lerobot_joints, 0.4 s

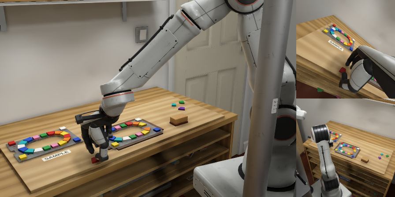R joints -66 13 122 -68 40 88, 368 450 28, 1 -1 -100, 97 24 1, 15, tips 24 40 154, 24 92 157, 9 62 105, -14 57 94, -30 55 85. Torso joints 447. Base. Camera -537 607 550, 88 -34 -33, -36 -93 -1
{"j1.pos": -65.5, "j2.pos": 13.4, "j3.pos": 121.7, "j4.pos": -68.4, "j5.pos": 40.0, "j6.pos": 87.9, "grip.pos": 11, "thumb_x.pos": 24.2, "thumb_y.pos": 40.2, "thumb_z.pos": 154.2, "index_x.pos": 24.5, "index_y.pos": 92.5, "index_z.pos": 156.8, "middle_x.pos": 8.7, "middle_y.pos": 61.6, "middle_z.pos": 105.3, "ring_x.pos": -14.3, "ring_y.pos": 56.7, "ring_z.pos": 93.8, "little_x.pos": -30.3, "little_y.pos": 55.4, "little_z.pos": 84.7, "t1.pos": 447.0, "forward.pos": 0.0, "left.pos": 0.0, "turn_left.pos": 0.0}

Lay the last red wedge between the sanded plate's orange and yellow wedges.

{"j1.pos": -65.3, "j2.pos": 13.7, "j3.pos": 121.9, "j4.pos": -68.7, "j5.pos": 39.0, "j6.pos": 88.8, "grip.pos": 11, "thumb_x.pos": 24.3, "thumb_y.pos": 40.2, "thumb_z.pos": 154.2, "index_x.pos": 24.4, "index_y.pos": 92.2, "index_z.pos": 156.7, "middle_x.pos": 8.7, "middle_y.pos": 61.9, "middle_z.pos": 105.1, "ring_x.pos": -14.5, "ring_y.pos": 57.2, "ring_z.pos": 93.3, "little_x.pos": -29.9, "little_y.pos": 55.4, "little_z.pos": 84.6, "t1.pos": 447.1, "forward.pos": -0.2, "left.pos": 0.0, "turn_left.pos": 0.0}
